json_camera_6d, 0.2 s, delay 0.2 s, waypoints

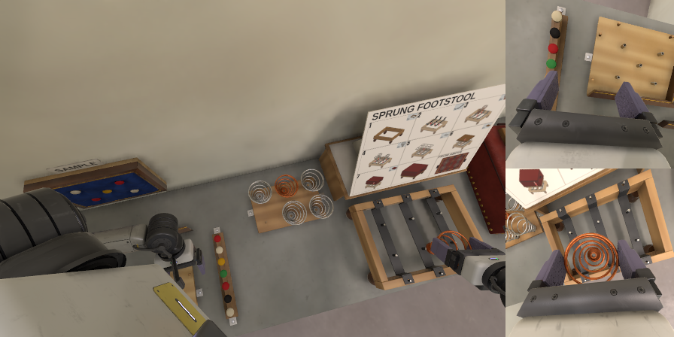R 507 195 577, -1 -26 97, 100 -1 1, 83. L -198 298 671, 14 81 58, -97 23 -8, 94. Base. Camera 872, 0 -35 -94
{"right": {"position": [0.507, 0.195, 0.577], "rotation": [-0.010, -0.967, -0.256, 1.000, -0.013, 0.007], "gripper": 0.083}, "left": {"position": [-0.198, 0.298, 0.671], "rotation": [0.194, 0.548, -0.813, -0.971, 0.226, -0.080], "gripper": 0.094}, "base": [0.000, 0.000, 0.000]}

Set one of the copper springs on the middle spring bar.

{"right": {"position": [0.547, 0.210, 0.615], "rotation": [0.002, -0.967, -0.256, 1.000, 0.002, 0.001], "gripper": 0.073}, "left": {"position": [-0.198, 0.298, 0.671], "rotation": [0.204, 0.545, -0.813, -0.968, 0.237, -0.083], "gripper": 0.094}, "base": [0.000, 0.000, 0.000]}
